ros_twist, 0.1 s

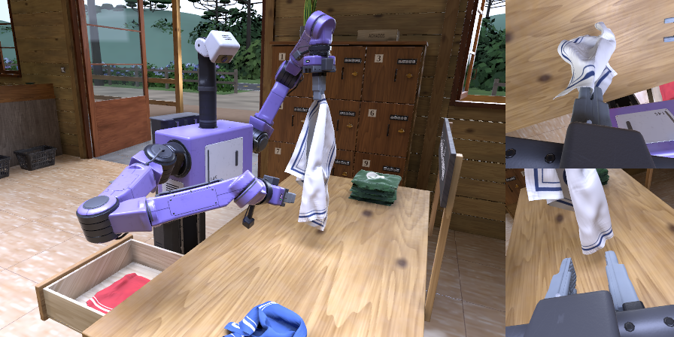R 419 -71 1042, 0 93 -37, 100 0 0, 37. L 395 152 1312, 7 -2 -100, -36 -93 -1, 2. Base. Camera 910 -903 1414, -56 77 -29, 80 60 2

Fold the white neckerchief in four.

right_twist: {linear: {x: -0.001, y: 0.002, z: -0.004}, angular: {x: 0.00, y: 0.00, z: 0.00}}
right_gripper: {position: 0.037}
left_twist: {linear: {x: 0.003, y: 0.006, z: 0.039}, angular: {x: -0.04, y: -0.06, z: 0.64}}
left_gripper: {position: 0.000}
cmd_vel: {linear: {x: 0.000, y: 0.000}, angular: {z: 0.00}}
